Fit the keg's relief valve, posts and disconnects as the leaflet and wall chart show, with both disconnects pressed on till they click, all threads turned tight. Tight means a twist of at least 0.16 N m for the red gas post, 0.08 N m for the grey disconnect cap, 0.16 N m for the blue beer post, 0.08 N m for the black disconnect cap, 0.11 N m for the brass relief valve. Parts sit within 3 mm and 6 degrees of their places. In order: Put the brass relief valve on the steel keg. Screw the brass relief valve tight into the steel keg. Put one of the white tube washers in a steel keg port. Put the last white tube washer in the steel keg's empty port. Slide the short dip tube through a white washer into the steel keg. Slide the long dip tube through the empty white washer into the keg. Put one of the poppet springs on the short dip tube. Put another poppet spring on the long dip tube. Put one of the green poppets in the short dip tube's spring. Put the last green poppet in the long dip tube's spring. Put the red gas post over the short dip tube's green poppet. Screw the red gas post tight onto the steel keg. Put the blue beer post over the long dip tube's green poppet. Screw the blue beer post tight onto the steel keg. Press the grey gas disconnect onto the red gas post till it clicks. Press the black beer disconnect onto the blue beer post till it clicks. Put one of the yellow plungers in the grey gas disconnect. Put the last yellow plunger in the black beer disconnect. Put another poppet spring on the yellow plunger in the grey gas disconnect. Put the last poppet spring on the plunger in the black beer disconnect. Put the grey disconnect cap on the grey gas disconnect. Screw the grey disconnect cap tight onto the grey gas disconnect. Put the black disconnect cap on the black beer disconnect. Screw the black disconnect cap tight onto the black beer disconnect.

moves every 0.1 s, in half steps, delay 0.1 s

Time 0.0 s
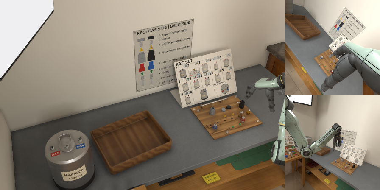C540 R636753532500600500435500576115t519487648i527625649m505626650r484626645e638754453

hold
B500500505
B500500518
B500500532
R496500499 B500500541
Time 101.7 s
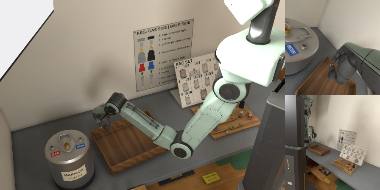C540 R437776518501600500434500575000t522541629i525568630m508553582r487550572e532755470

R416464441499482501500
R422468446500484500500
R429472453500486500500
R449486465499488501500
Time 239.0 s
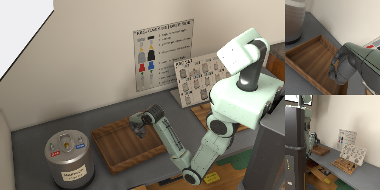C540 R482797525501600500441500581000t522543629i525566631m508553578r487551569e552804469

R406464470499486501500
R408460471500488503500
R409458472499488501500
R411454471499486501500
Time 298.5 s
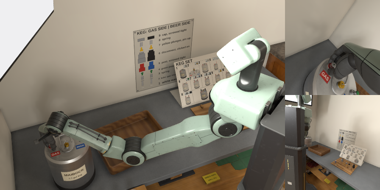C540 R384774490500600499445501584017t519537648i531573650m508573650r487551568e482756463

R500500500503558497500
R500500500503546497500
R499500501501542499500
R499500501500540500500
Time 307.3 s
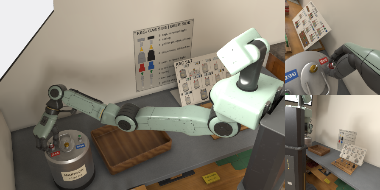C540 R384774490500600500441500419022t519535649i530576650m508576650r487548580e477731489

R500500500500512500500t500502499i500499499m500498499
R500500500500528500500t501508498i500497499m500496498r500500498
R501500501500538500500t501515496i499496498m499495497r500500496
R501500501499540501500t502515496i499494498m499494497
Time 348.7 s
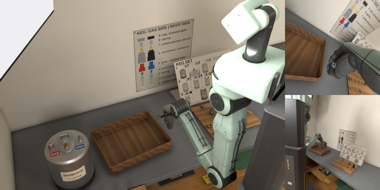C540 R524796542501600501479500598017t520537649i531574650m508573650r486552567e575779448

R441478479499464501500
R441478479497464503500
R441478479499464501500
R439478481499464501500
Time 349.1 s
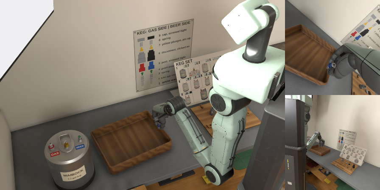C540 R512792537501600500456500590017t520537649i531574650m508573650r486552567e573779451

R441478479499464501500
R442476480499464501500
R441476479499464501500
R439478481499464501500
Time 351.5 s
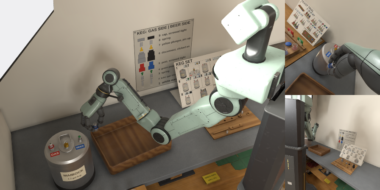C540 R433762508501600500417501445017t520537649i531574650m508573650r486552567e516756491

R441478479499466501500
R442476480500466503500
R449478481500468503500
R458486484499472501500
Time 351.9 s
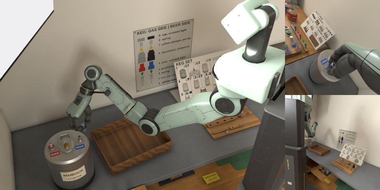C540 R419757503501600500437500422017t520537649i531574650m508573650r486552567e500741494

R475504491500484500500t501515495i499493498
R493518496
R500514500
R500504500t500510497i499495498m500496498
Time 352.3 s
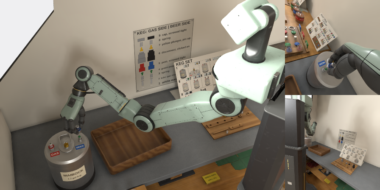C540 R416759502501600500443501418017t520537648i531574650m508573650r486552567e497738494

R500500500500500503500i499495499
hold
hold
hold
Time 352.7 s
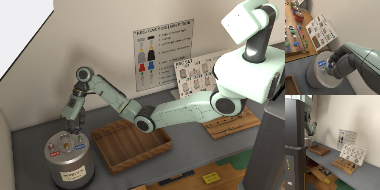C540 R416759502500600500443500418018t519537648i531574650m508573650r486552567e498738494

hold
R501516499
R501532499
R501536499
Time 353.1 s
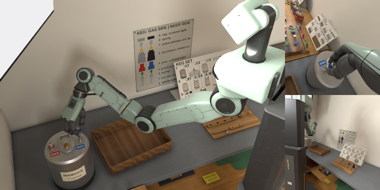C540 R416763501500600500443500418018t519537648i531574651m508573650r486552567e499740493

R500532500
R500530500
R500526500t502510498i499494498
R500518500
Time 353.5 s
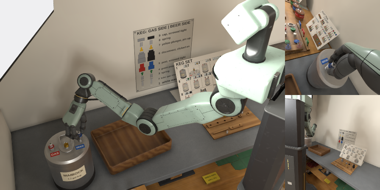C540 R416769501500600500443500418018t519537648i531574651m508573650r486552567e500742492

R500512500
hold
hold
hold
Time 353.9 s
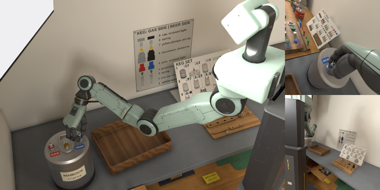C540 R416771501500600500443500418018t520537649i531574650m508573650r486552567e501743492

R500504500
R501508501
R501508501
R500506500
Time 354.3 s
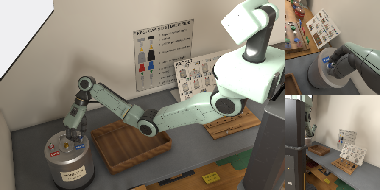C540 R416772501500600500443500418018t520537649i531574650m508573650r486552567e501743492

Rt501510497
R501504501500506500500t501512497i499493498m499494499
R501504501500536500500t501513496i499492498m499494498
R500504500500568500500m500493498
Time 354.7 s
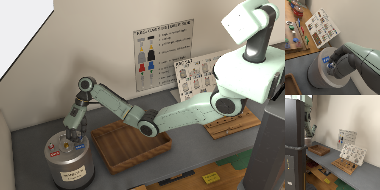C540 R416773501500600500438500421017t520537649i531574650m508573650r486552567e502744492

R500504500500580500500t501513496
R500504500500582500500
R500504500500584500500
R500504500500582500500
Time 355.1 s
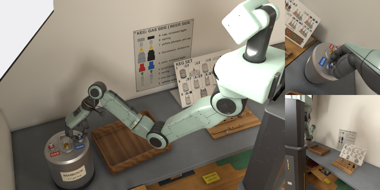C540 R416773501500600500404500471017t520537648i532574650m508573650r486552567e511755484

R500504500500580500500
R500504500503580500500
R500504500503580500500
R500504500501580499500
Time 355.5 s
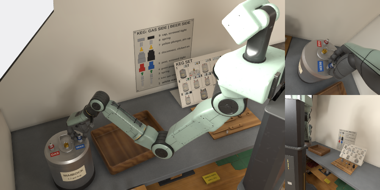C540 R416773501500600500405500532017t520537648i532573650m508573650r486552567e515761475

R500504500501582499500
R500504500501582499500
R499504501501582499500
R499504501501586499500
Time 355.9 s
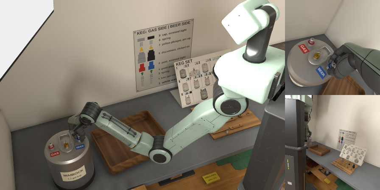C540 R416773501500600499449501586017t520537648i531573650m508572650r486552567e509758466

R500502500501586499500
R500502500501574499500t501509498i499496499m500497499
R500502500501544499500t500502500i500499500m500499500
R500502500501516499500t501500500i500501500m500501500
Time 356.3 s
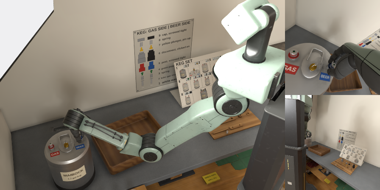C540 R416773501500600500498500600018t519536649i532573650m508573650r486552567e499750463

R500502500t501500500i500501500
R500502500500486500500t501500500i500501500m500501500
R499502499500454500500t500499500i500501500m500501500
R500502500500428500500t500496500i500504500m500504500
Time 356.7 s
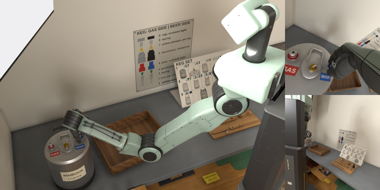C540 R416773501500600500490500599021t520534649i532575651m508574650r486552567e500751463

R501500501500418500500t500494499i499507499m500508499r500498505
R501498501500416500500i499505499r500497508
R500498500499418501500t500499500m500503500r500497508
R500500500499420501500t500502500r500499506
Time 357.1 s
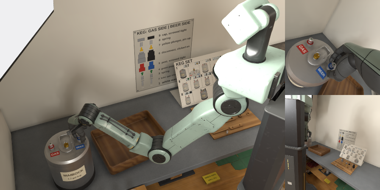C540 R416773501501600500433500575033t519529648i531581650m508582649r486549574e510759466

R500500500499420501500r500500504
R500500500499420501500t500502500m500499500r500500503
R501500501499420501500
R500500503497420500500
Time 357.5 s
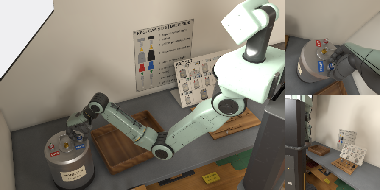C540 R416773501501600501402500522030t520531648i531581650m508581650r486548579e515761474

R499500501497420500500
R500498500497420500500
R500498500497420500500
R500498500497418500500
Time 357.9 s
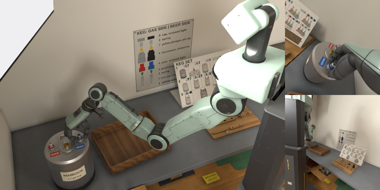C540 R416773501500600501411500454030t520532648i531581650m508581650r486548579e510754485

R500500500499418499500
R500498500499422499500
R500498500499428499500
R500498500499436499500t500501500m500498500
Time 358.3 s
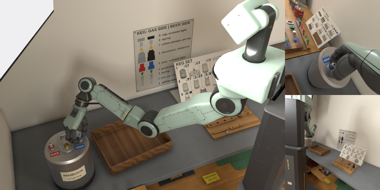C540 R416773501500600501447501415030t520532648i531581650m508581650r486548579e502744491

R500498500499458499500t500504500i500496500m500495500
R500498500499482499500m500495500
Rt500504500i500496500m500495500
Rt500499500i500496500m500495500
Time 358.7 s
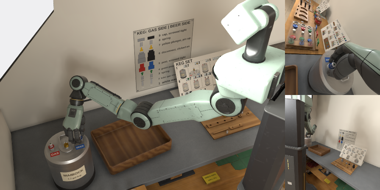C540 R416773501500600500472500404022t520535649i531576650m508575650r486548579e494734494

Ri500496500m500499500
Ri500496500m500500499
R501500501500504500500t500502500i499500500m500497499
R501500501500530500500t500508498i499498499m500495498r500500498
R501500501500556500500t500509498r500500496
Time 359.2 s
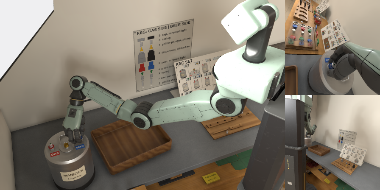C540 R416773501500600500467500405022t520534649i531575650m508574650r486548579e496737493

R501500501501568501500t501506499
R501500501501574501500t501507498i500497499m499495498r500500496
R500500500500580500500t501508498i500496499m499493498r500500497
R500500500500582500500t502509498r500500497
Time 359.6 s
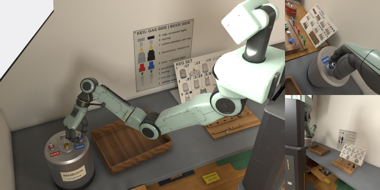C540 R416773501500600500428500430020t519536648i530574650m508574650r486548575e505748489

R500500500500582500500t502510498i499495499m500493498r500501497
R500500500501582501500t502512497i499494498m500492497r500501497
R501500499501580501500r500501497
R501500499501578501500r500501497
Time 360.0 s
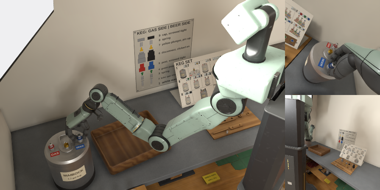C540 R416773501500600500401500487018t520536648i531574650m508573650r486549571e513758480

R500500500501578499500r500501498
R500498500501578499500
R500500500501580499500r500502499
R500500500501580499500
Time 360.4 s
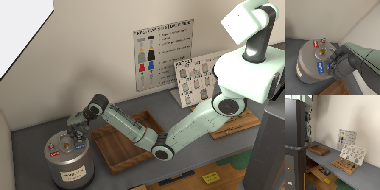C540 R416773501500600499411500546018t519536648i531573649m508573650r486550568e515761472

R499498499501580499500
R499500499503582497500
R499500499503584497500
R499498499501582499500t501510498i499496499m500495498
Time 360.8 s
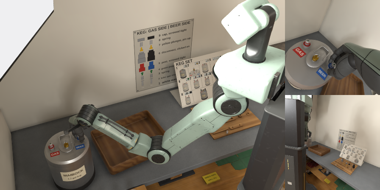C540 R416773501499600499456500590018t519536648i531573649m508572650r486552567e508757465

R500498500501556499500t501504499i500499499m500498499
R500500500501524499500t501500500i500501500m500501500
Rt501500500
R500500500500496497500t501500500i500501501m500501500
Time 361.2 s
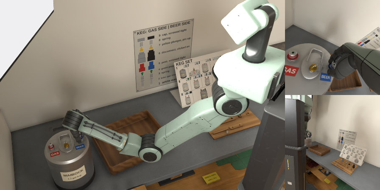C540 R416773501499600500497500600020t519535648i531573649m508574650r486552567e500751463

R500500500500468497500t501499500i500501500
R500502500499436499500t501498500i500503500m500503500
R501502501500420500500t500496500i500504500m500504500
R503498500499416501500i500503500
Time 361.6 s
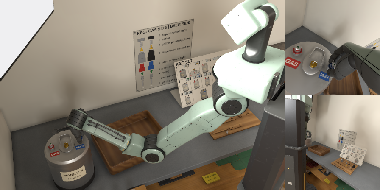C540 R416774501501600500472500596023t520533649i531575649m508575650r486552567e504755464

R501498499499418501500t500499500i500502500m500503500r500498504
R500500500499418501500t500501500i500502500m500503500r500499506
R499502501499420501500r500499506
R499500501499420501500r500499507
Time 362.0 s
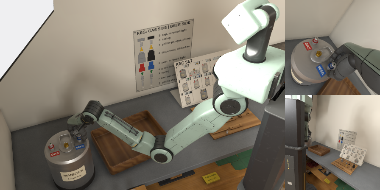C540 R416773501501600500421500561030t519531649i531579649m508580650r486550571e514761469

R501500501499420501500
R501500501499420501500r500498505
R500500500497420500500
R500500500497418500500
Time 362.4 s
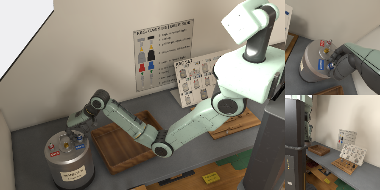C540 R416774501500600501400500496030t520532649i531580650m508581650r486548579e514759480

R500500500499418499500
R499500501499418499500
R500498500497418500500
R500498500497420500500
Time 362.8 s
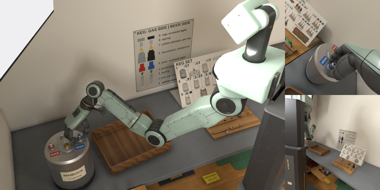C540 R416774501500600501417501444030t520532649i531580650m508581650r486548580e508752487

R500498500499426499500
R500498500499430499500t500501500m500498499
R500498500499452499500t500504500i499497500m500495499
R500498500499478499500t500505500i499496500m500495500
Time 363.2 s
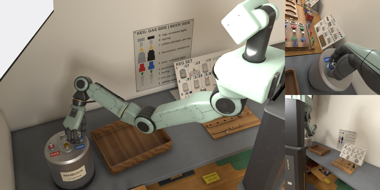C540 R416774501500600500466500406029t520532649i531580650m508580650r486548580e495735494

Rm500496500
Rt500499500i500496500m500495500
R501498499500524500500m500495500
R500500500500552500500i500496500m500501500
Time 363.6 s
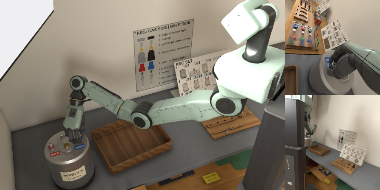C540 R416773501500600500469500405022t519534649i531575650m508575650r486548580e496736494

R501500501501566501500t500506499i500501500m500499499r500500499
R501500501501574501500t501512497i500499499m500497498r500500497
R501500501500580500500t501515496i499495498m499493497r500500496
R500500500500582500500r500500496
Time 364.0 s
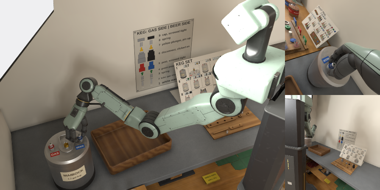C540 R416773501500600500425500434019t519537648i531575650m508575650r486548578e507750488

R499500499500582500500i499494498m500492497r500500496
R499500499501582501500r500500497
R500500500501580501500r500501497
R500500500500578500500m499494498r500501497
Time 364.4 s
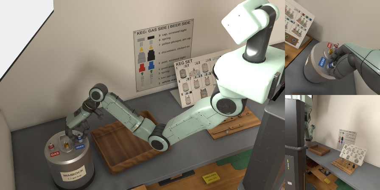C540 R416773501500600500400500492018t519537648i531574649m508574650r486548573e515760479

R499500499501578499500
R499500499503580500500r500501497
R500500500503580500500
R500500500501578499500
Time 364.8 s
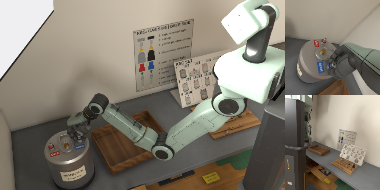C540 R416773501500600499414500551018t519537648i531574649m507574650r486550569e514761470

R499500501501580499500r500502499
R499500501501582499500
R499500501501584499500
R499500501501584499500t501511497r500500499
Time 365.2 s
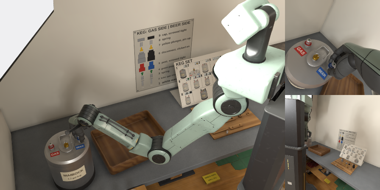C540 R416773501499600499453500588018t519537648i531574649m507573649r486551568e509758465

R499500501501562499500t501505499i499498499m500498499
R499500501500530497500t500501500i500501500m500501500r500499500
R501500501t501500500r500500501
Rt501500500i500501500m500501500
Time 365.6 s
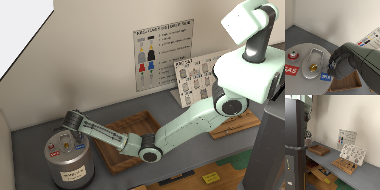C540 R416773501499600500497500600020t518536648i531574649m507574650r486551567e500751463

R500502500501474499500t501500500i500502500m500501500
R499502501501440499500t500499499i500503500m500502500
R501502501500422500500t500497499i500503500m500503500
R503500500499418501500i500501500
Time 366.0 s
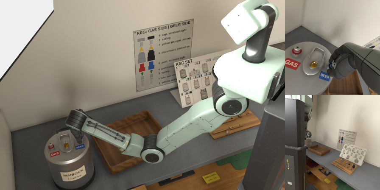C540 R416774501501600501468500595024t519533648i531577649m507576650r486551568e507757464

R501500501499418501500t500499500
R500500500500418500500i500501501m500503500r500498505
R500500500499418499500t500500501i500502501r500497508
R500500500497420500500m501502500r500497508
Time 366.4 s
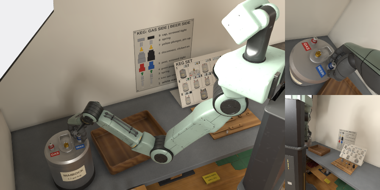C540 R416774501501600501423500564028t519532648i531578649m507579650r486551569e513761469

R500500500497420503500i500501500r500499506
R500500500499420501500
R500500500497420500500
R500500500497418500500r500500501
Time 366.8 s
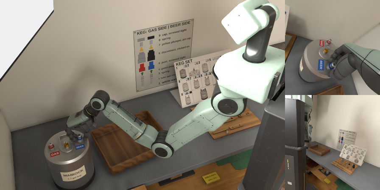C540 R416774501500600501400500499030t519532649i531580650m508581650r486548579e514759479

R499500501497418500500
R499498501497418500500
R501498501497416500500
R500498500499418499500
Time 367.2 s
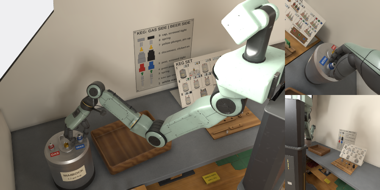C540 R416774501500600501415500447030t519532649i531580650m508581650r486548579e508752486

R500498500499424499500
R500496500499428499500
R500496500497448500500t500504500i500496500m500496500
R500498500499474499500t500505500i500495500m500495500
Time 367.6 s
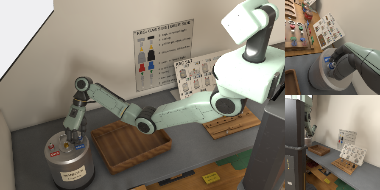C540 R416774501500600501460501408030t519532649i531580650m508581650r486548579e497738493

R501500499500490500500t500505500i500495500m500495500
R501498499500498500500t500504500i500495500m500495500
Rt500499500i500495500m500495500
Rt501503499i499499499m500499499
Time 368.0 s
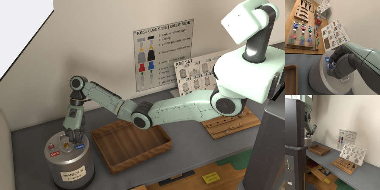C540 R416774501500600500472500404021t519536649i531575650m508575650r486548579e494734494

Rt501509498i499497499m500497498r500501498
R501500501500518500500t502515496i499496498m499495497r500500496
R500500500500548500500t502515496i499494498
R500500500500564500500t502515496i499493498m499493498r500500497
